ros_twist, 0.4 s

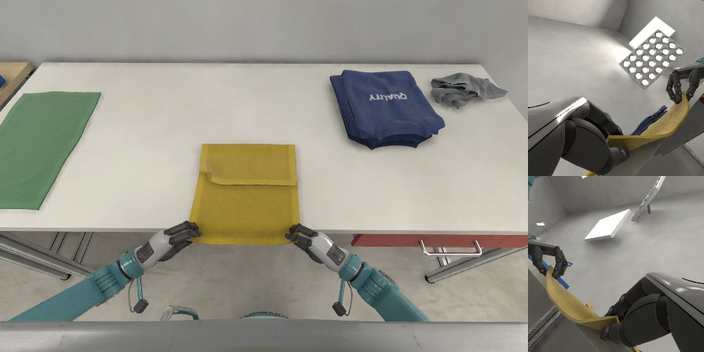R 346 -72 808, 53 66 -53, 33 41 85, 1, tips 15 36 126, 22 52 126, 4 53 126. L 350 179 808, 52 -67 -53, -32 42 -85, 0, tips 16 -42 122, 21 -57 125, 4 -57 124. Base. Head 0 56. Camera 114 0 1432, 56 0 -83, 0 -100 0

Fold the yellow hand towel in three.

right_twist: {linear: {x: 0.002, y: -0.001, z: 0.012}, angular: {x: -0.03, y: 0.03, z: 0.00}}
right_gripper: {position: 0.000}
right_thumb: {thumb_x: 0.002, thumb_y: 0.018, thumb_z: -0.010}
right_index: {index_x: -0.003, index_y: -0.014, index_z: -0.007}
right_middle: {middle_x: 0.002, middle_y: -0.005, middle_z: -0.004}
left_twist: {linear: {x: 0.004, y: 0.000, z: 0.012}, angular: {x: 0.03, y: 0.03, z: 0.00}}
left_gripper: {position: 0.000}
left_thumb: {thumb_x: 0.000, thumb_y: 0.000, thumb_z: 0.000}
left_index: {index_x: 0.000, index_y: 0.000, index_z: 0.000}
left_middle: {middle_x: 0.000, middle_y: 0.000, middle_z: 0.000}
cmd_vel: {linear: {x: 0.000, y: 0.000}, angular: {z: 0.000}}
head: {pan: 0.00, tilt: 0.00}
